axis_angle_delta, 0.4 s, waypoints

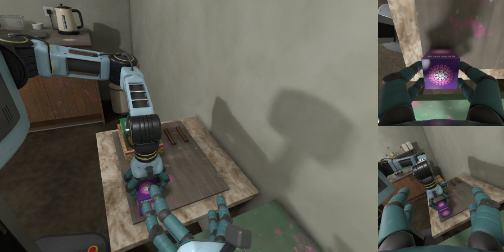R 503 -163 1054, -10 98 -16, 93 4 -36, 112, tips 19 -66 131, 19 66 131, -19 66 131, -19 -66 131. L 424 24 863, 0 0 -100, 96 26 0, 61, tips 19 38 131, 19 -39 131, -19 -39 131, -19 38 131. Base. Camera 452 -352 1360, 16 80 -57, 99 -13 10

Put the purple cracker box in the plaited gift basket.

right position: 0.0 0.1 0.0; rotation: -0.66 -0.75 -0.06 0.1
left position: -3.4 13.6 5.9; rotation: 0.05 0.17 0.98 1.5; gripper: 4.6; thumb: 0.0 -1.2 -0.1; index: 0.0 1.9 -0.3; middle: 0.0 1.9 -0.3; ring: 0.0 -1.8 -0.3
base: 0.0 0.0 0.0
